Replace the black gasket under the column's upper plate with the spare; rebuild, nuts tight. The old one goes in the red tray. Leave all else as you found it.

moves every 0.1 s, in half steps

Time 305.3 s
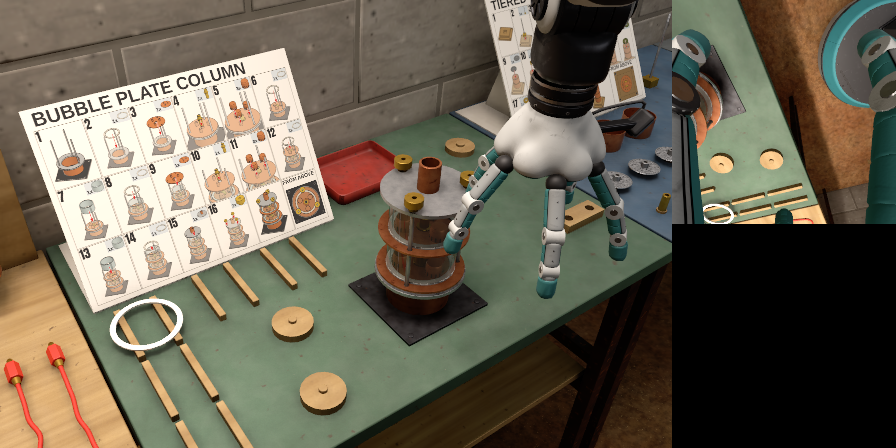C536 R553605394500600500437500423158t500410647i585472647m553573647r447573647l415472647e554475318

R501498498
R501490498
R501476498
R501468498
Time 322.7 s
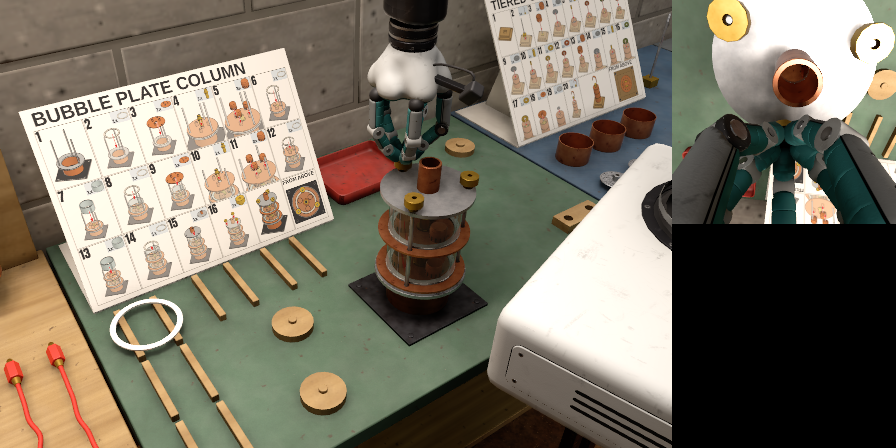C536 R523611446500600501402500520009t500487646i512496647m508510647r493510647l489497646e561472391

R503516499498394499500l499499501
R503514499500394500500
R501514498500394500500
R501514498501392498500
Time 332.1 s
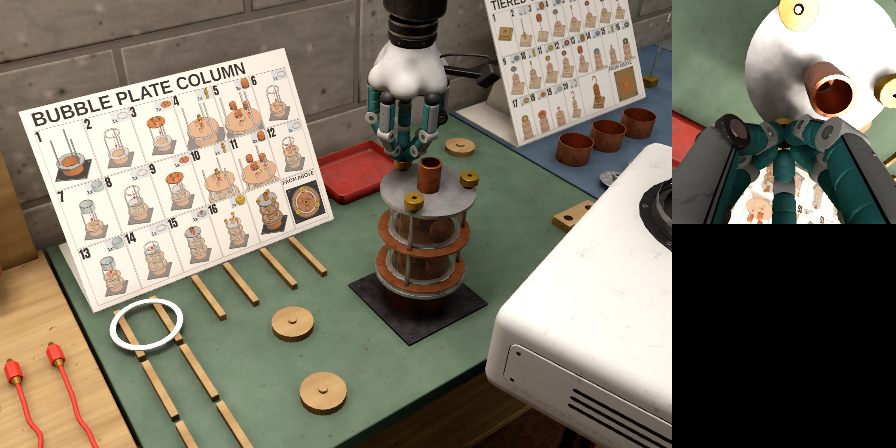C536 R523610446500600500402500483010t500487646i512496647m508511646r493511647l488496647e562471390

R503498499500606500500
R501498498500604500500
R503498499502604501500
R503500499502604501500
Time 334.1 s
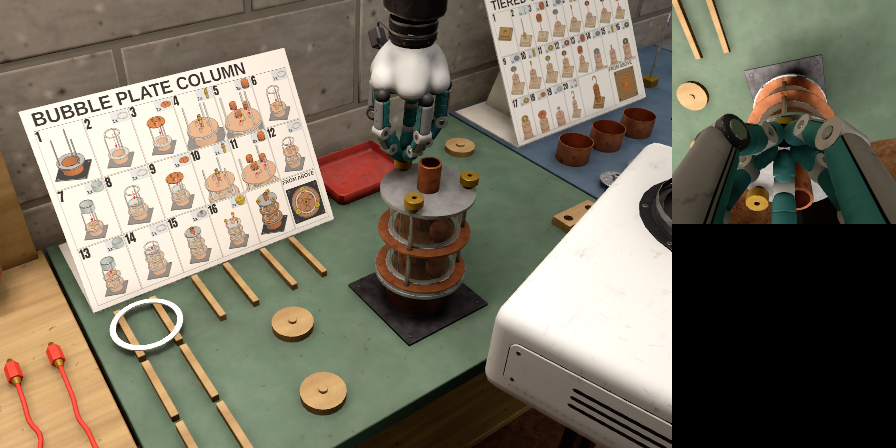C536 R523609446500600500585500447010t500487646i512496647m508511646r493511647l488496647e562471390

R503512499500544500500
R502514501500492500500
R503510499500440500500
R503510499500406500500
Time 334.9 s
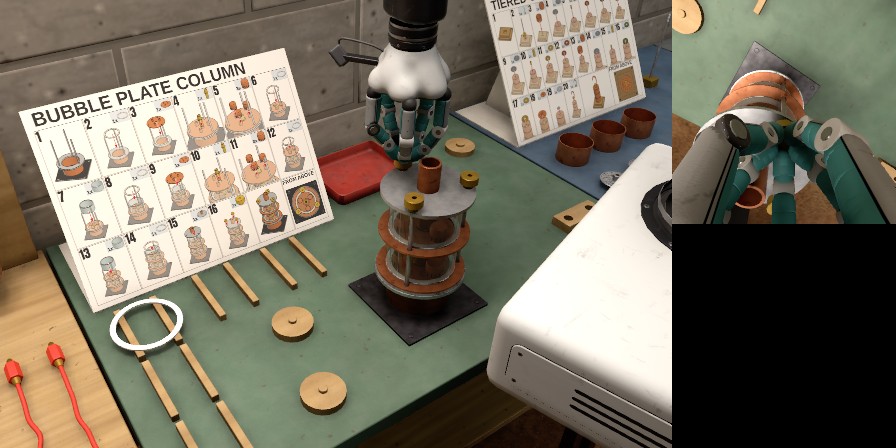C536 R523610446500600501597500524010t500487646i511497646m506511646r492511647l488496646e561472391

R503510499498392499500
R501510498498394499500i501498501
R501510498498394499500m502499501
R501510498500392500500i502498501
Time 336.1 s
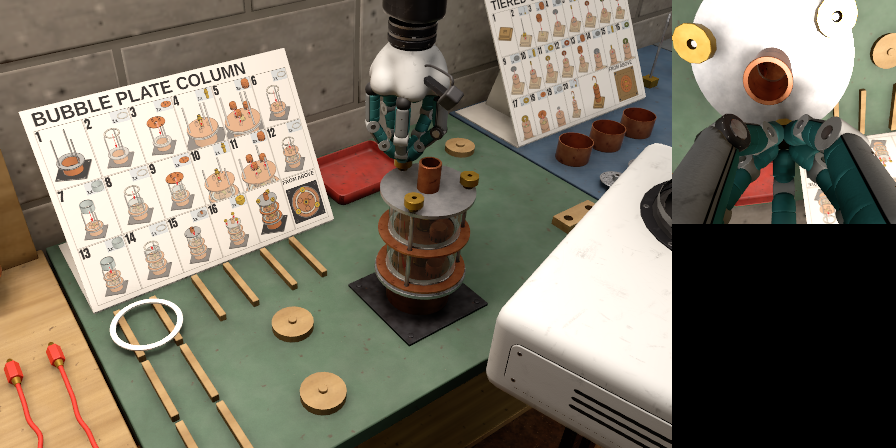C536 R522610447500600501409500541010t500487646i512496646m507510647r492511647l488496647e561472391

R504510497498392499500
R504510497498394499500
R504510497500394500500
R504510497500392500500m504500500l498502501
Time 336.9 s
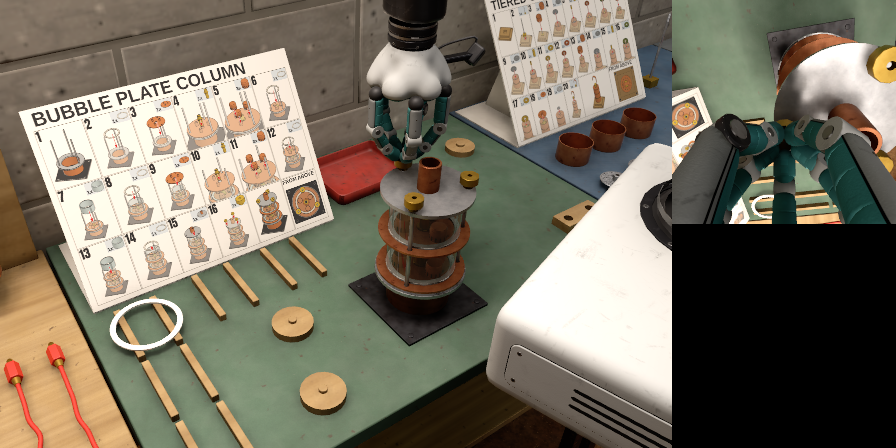C536 R522610446500600501460500408011t500487646i512497646m509510646r492511647l488496646e562472391

R504510497498392499500
R503510499498392499500l497501501
R503510499500400500500m500501501
R503510499500436500500
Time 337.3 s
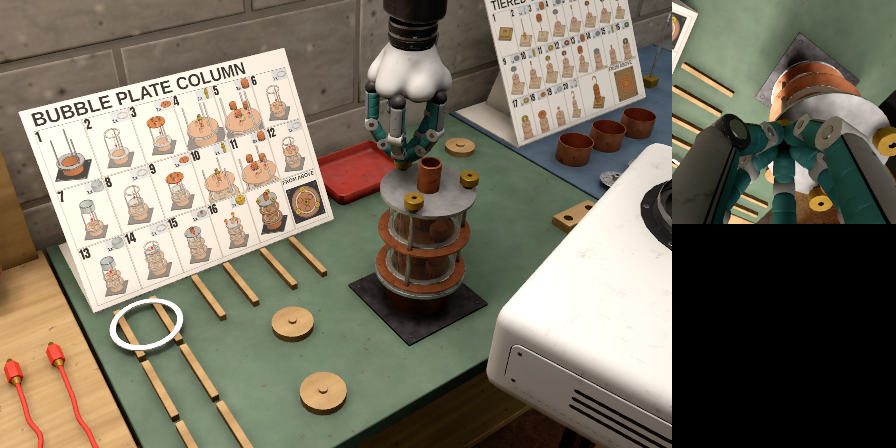C536 R523610446500600500532500405010t500487646i512496646m508510646r492511647l488496646e562472391

Rr500499500
Ri502498502m500501501
R503510499500498500500
R503508499
R503500499i503498502m500501501r501498499
R503494499500506500500
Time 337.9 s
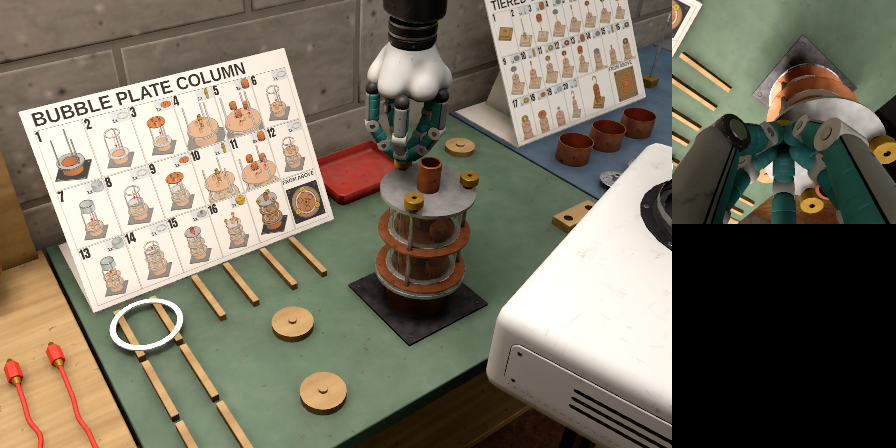C536 R523610446500600500536500407010t500487646i512496647m508510647r492511647l487496647e562472391

R503492499500542500500r501499499
R503494499500582500500i500500499l501500500
R503498499502600501500i498501499
R501500498502604501500m500499499l502499499
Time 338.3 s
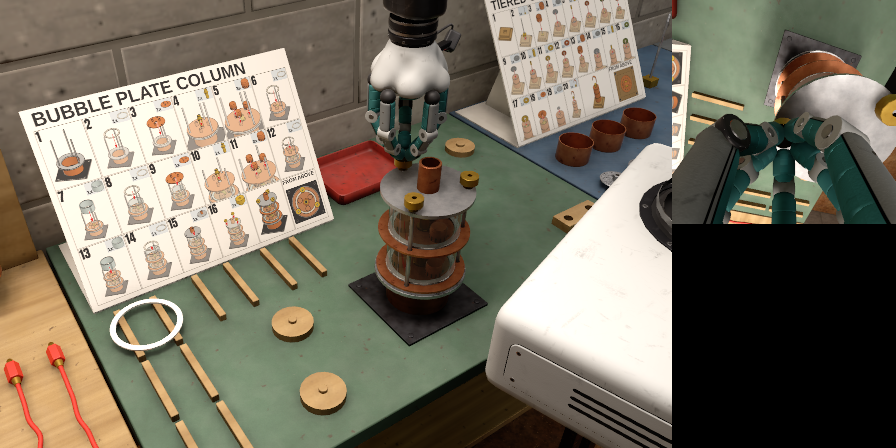C536 R523609446500600500485500401010t500487646i513495647m508511647r493510646l486497647e562471390

R501500498500606500500
R502498501500606500500i499501499
R502498501500604500500
R503498499500604500500
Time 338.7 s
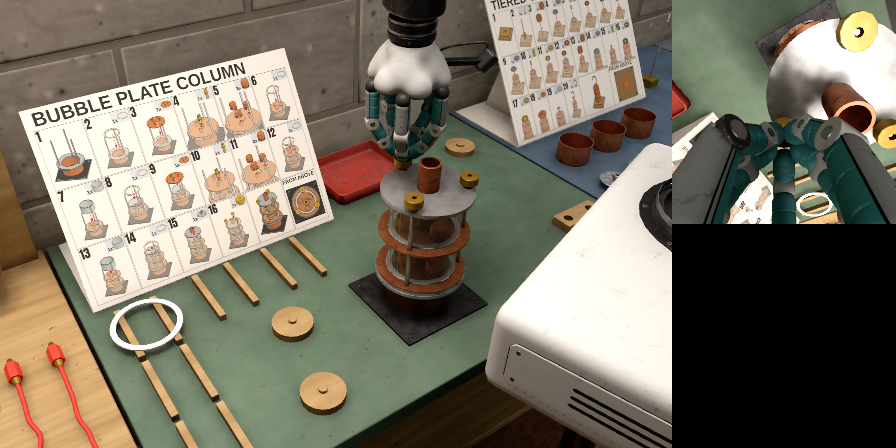C536 R523609446500600500419501441009t500487646i513496647m508510647r493510646l487496647e562471390

R503500499500604500500
R503500499502604501500
R503498499502604501500
R503498499500606500500
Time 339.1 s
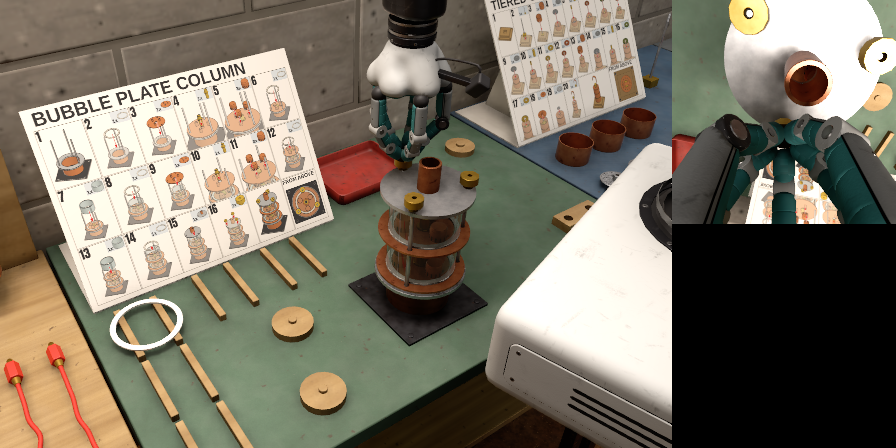C536 R523609446500600501400500506010t500487646i513496647m508510647r493510646l487496647e562471390

R503500499499606502500
R503500499499604502500
R503498499500604500500
R503498499500604500500
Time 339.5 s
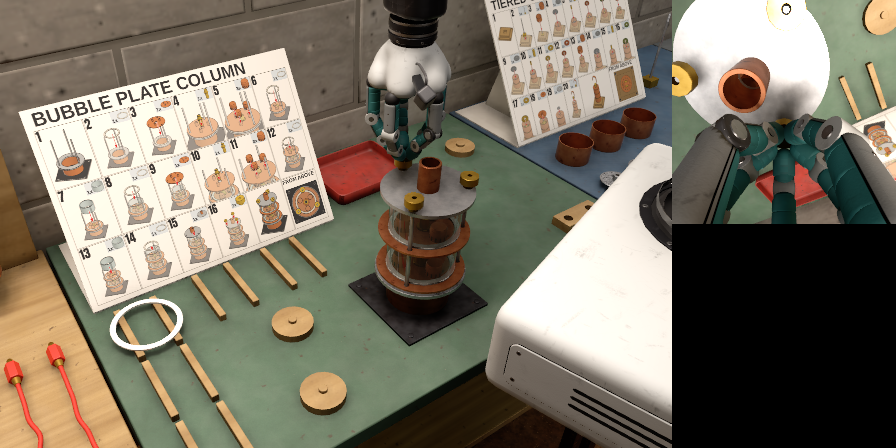C536 R523609446500600500443500582010t500487646i513496647m508510647r493510646l487496647e562471390

R503498499500604500500
R503498499502604501500
R502500501502604501500
R503500499500606500500
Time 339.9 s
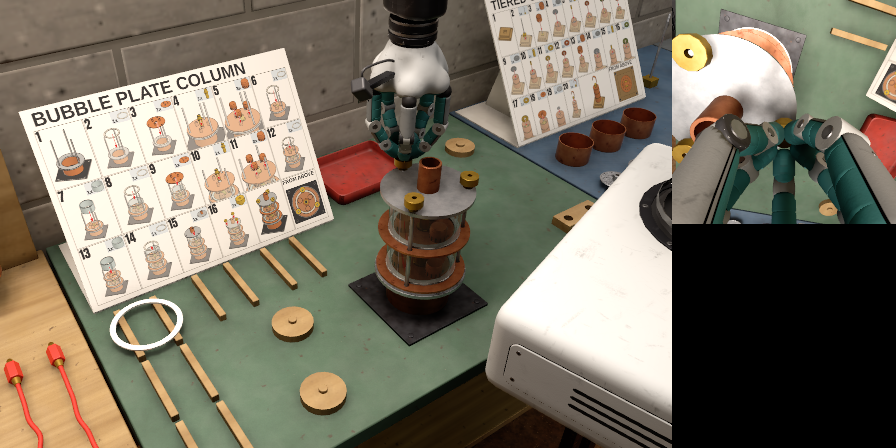C536 R523609446500600501518499598010t500487646i513496647m508510647r493510646l487496647e562471390

R503498499500606500500
R501498498500604500500
R501498498500604500500
R503498499502604501500
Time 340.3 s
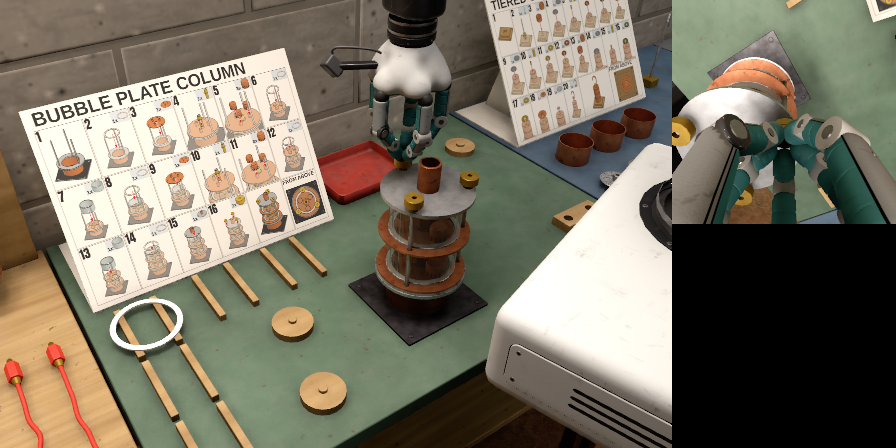C536 R523609446501600500577500564010t500487646i513496647m508510647r493510646l487496647e562471390

R503498499502604501500
R503500499500604500500
R503500499500604500500
R503498499502606501500
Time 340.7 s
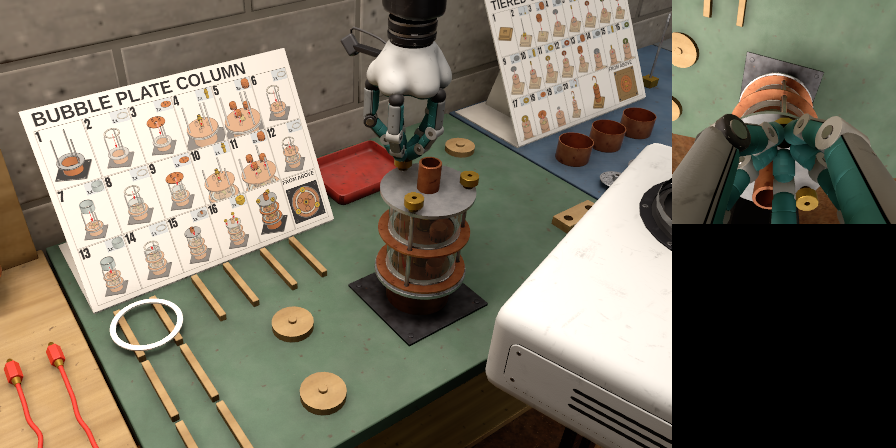C536 R523609446501600500600499491010t500487646i513496647m508510647r493510646l487496647e562471390

R503498499502604501500
R503504499500576500500
R503512499500534500500
R502512501500482500500
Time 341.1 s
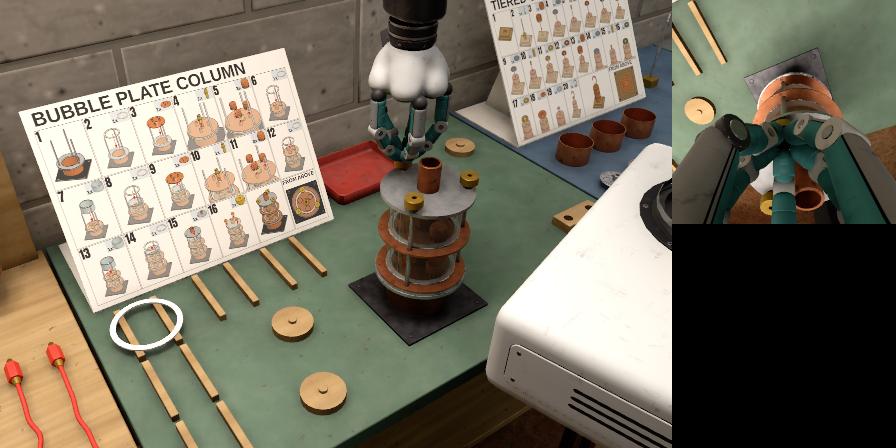C536 R523610446500600500574500432010t500487646i512496646m508510646r493510646l487496646e562472391

R503510499500430500500
R503510499500402500500
R503510499498394499500
R503510499498392499500r500501501
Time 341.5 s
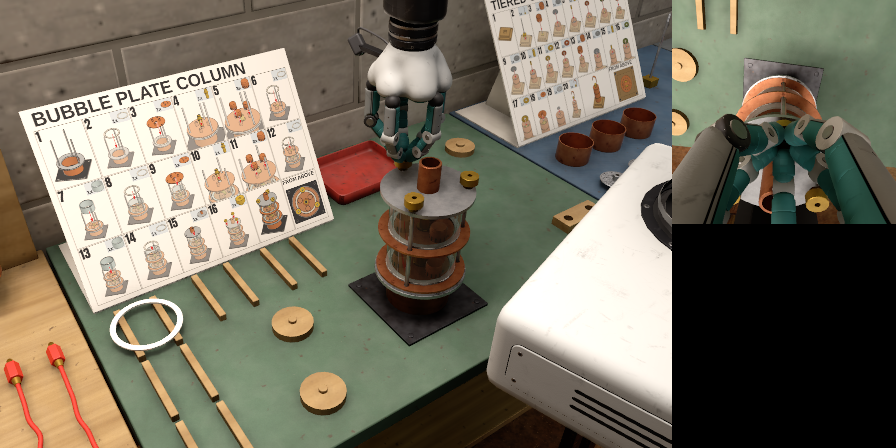C536 R523610446500600501599500488009t500487646i512497646m507511646r493510646l487496646e561472391

R501510498500392500500l501501501
R501510498500392500500i500499501
R503510499498392499500
R502510501498392499500
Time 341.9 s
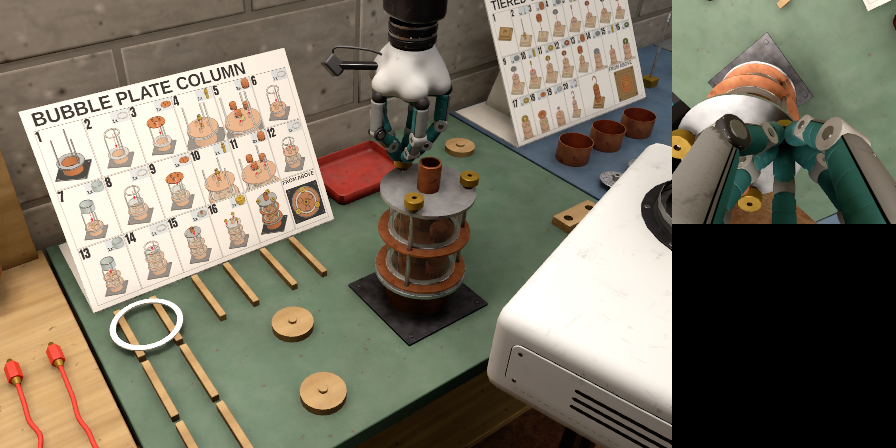C536 R523610446500600501584499555010t500487646i512497646m508511647r493510646l488496646e562472391

R502510501500394500500
R503510499500394500500r499501500
R502510501498392499500i500498500
R502510501498392499500
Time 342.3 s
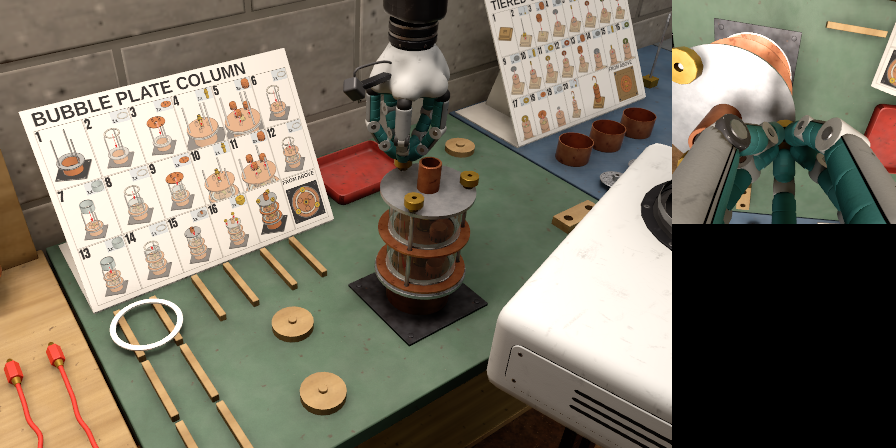C536 R523610446500600501520499598010t500487646i512497647m508511647r493510647l488496647e562472391

R503510499500392500500l499501500
R501510498500392500500
R501510498500392500500
R501510498498394499500i500498501r501500500
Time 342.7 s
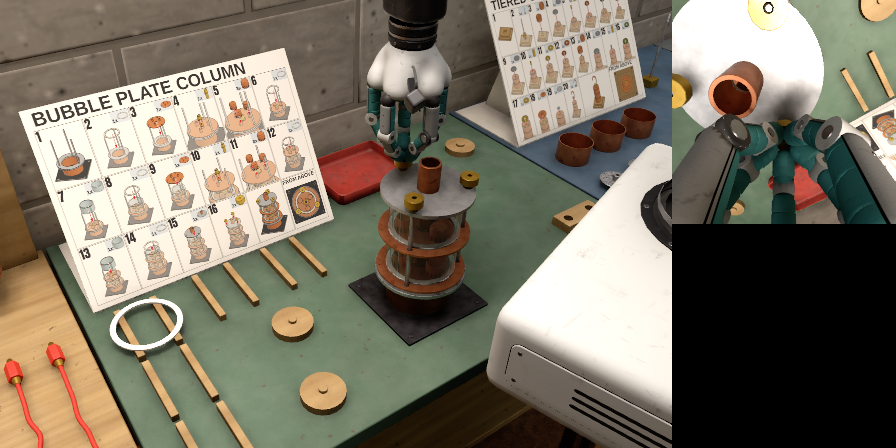C536 R523610446500600501444499583010t500487646i512496646m508510646r492511646l488495646e562472391

R503510499498394499500
R503510499498392499500
R503510499500392500500m500500501l499502501
R503510499500392500500r501500500
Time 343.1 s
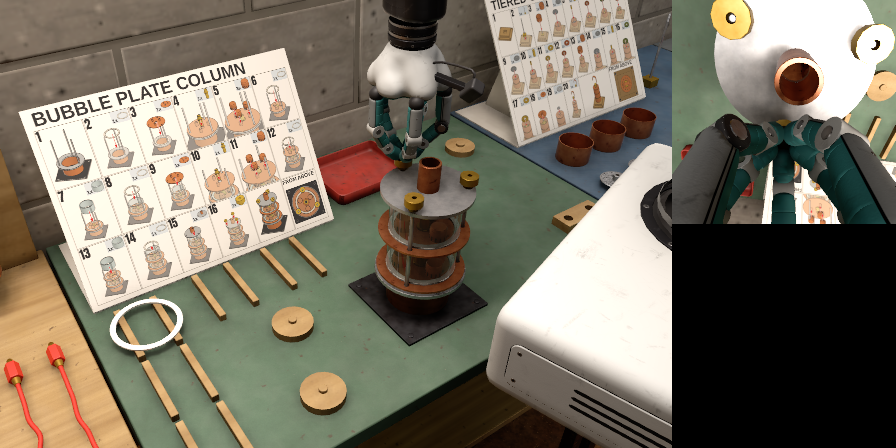C536 R523610446500600501400500508010t500487646i512496646m508510646r492511646l488495646e562472391

R503510499498392499500
R503510499498394499500
R503510499500394500500i501498501r501499500
R503510499500392500500
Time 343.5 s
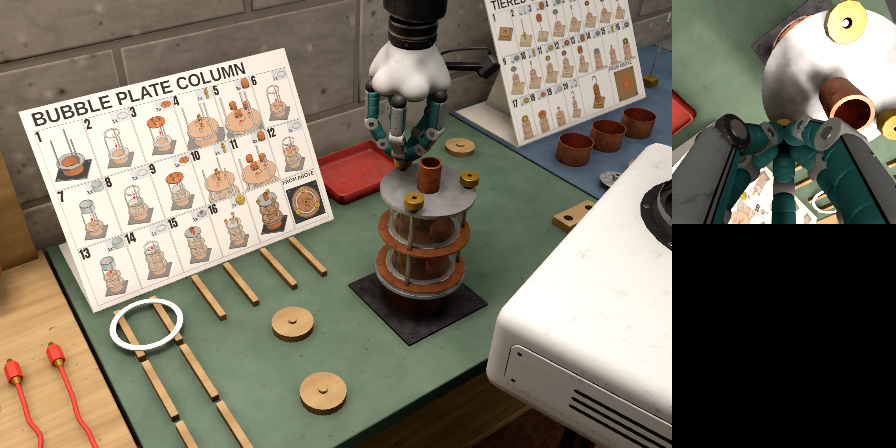C536 R523610446500600500424500435010t500487646i512496647m507510647r492511647l488495647e562472391

R503510499501392498500m500501500
R503510499501392498500r501499500
R503510499498392499500l498503500
R503510499498394499500
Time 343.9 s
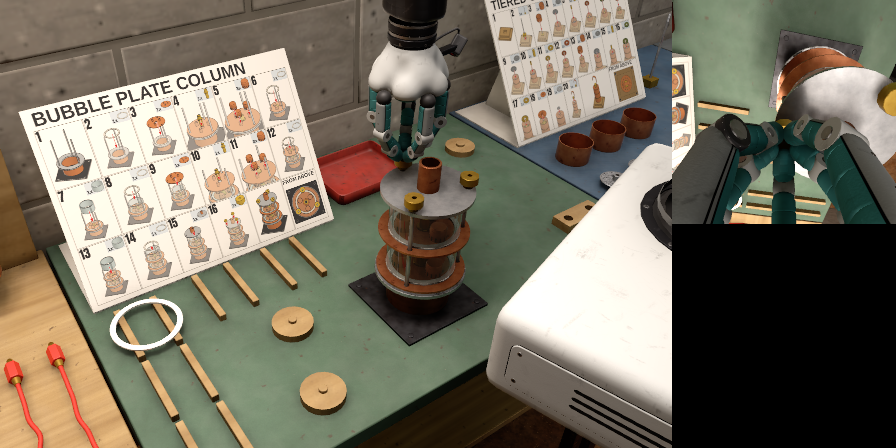C536 R522610446500600500493500400010t500487646i512496647m508511647r492510647l488496647e562472391

R503510499500406500500
R503510499500444500500r502499499
Rl498502501
Rm501499500
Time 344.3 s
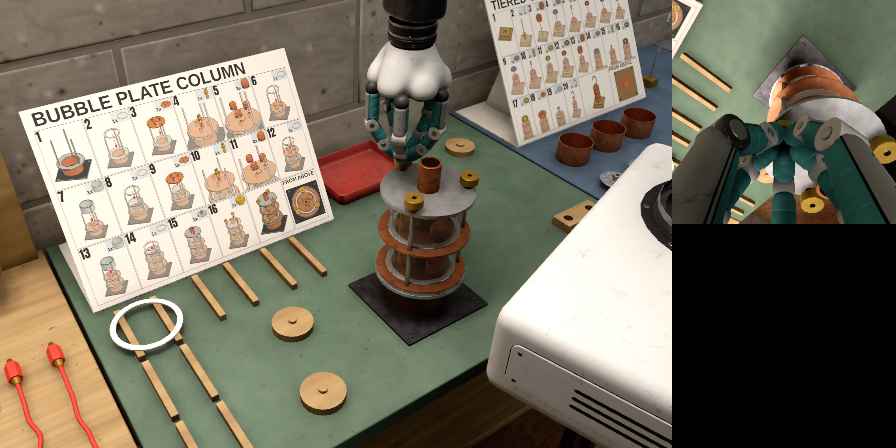C536 R523610446500600500536500407010t500487646i512496646m507511646r492511647l488496646e562472391

hold
R503506499i502497501
R503500499r502498498
R503492499500512500500m501499501
R503492499500552500500r502498498
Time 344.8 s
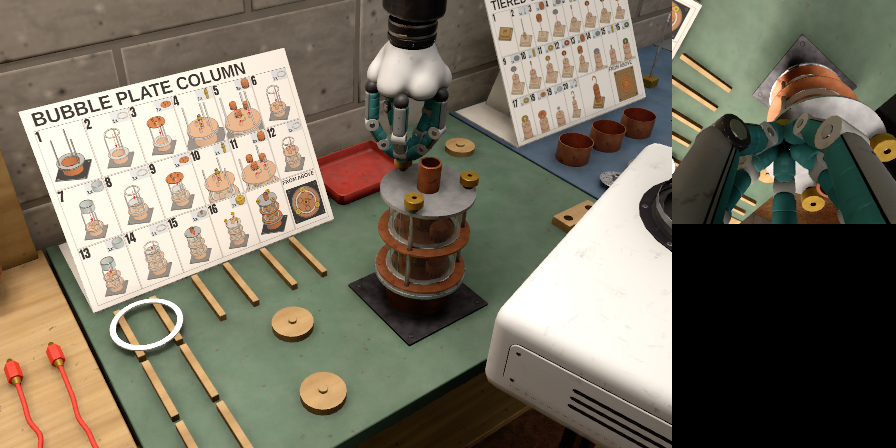C536 R523609446500600500532500405010t500487646i513495647m508510647r493511647l487497647e562471390

R503496499500586500500i500501500m499500500r500499499l501500500
R503498499500600500500r499500500l501499499
R503498499500604500500l502499499
R503500499502606501500i499501500
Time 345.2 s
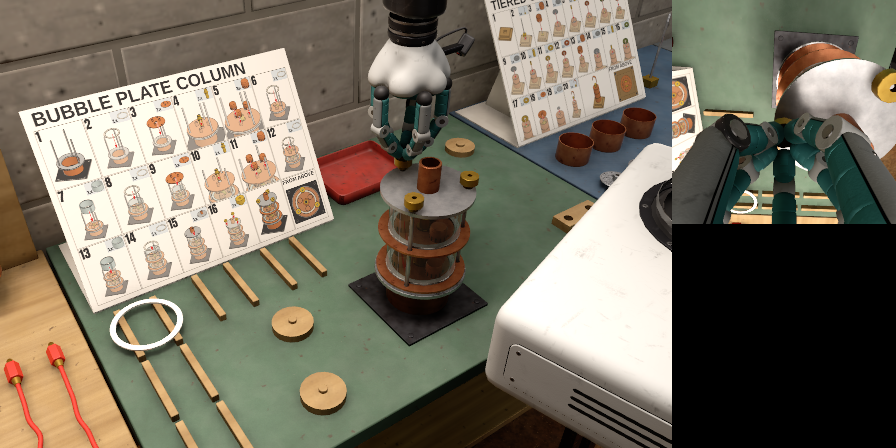C536 R523609446500600500462500407010t500487646i513495647m508510647r493510646l487496647e562471390

R503500499502606501500
R501498498500604500500
R501498498500604500500
R502500501500604500500
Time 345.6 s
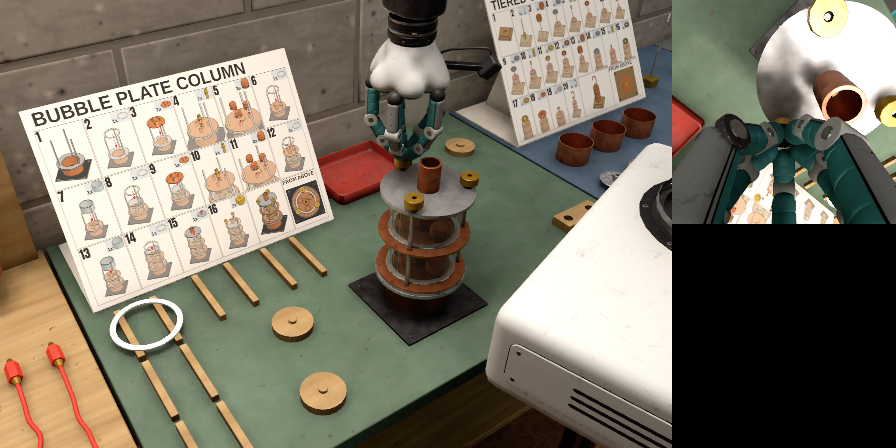C536 R523609446500600500407501462010t500487646i513496647m508510647r493510646l487496647e562471390

R503500499500604500500
R503498499500604500500
R503498499502606501500
R503498499502606501500
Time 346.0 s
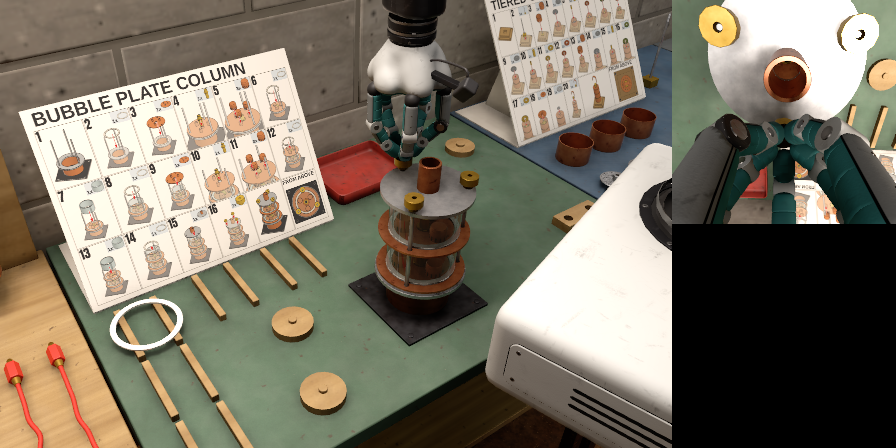C536 R523609446501600501408500540010t500487646i513496647m508510647r493510646l487496647e562471390

R503500499499604502500
R503500499499604502500
R503498499500604500500
R503498499500604500500
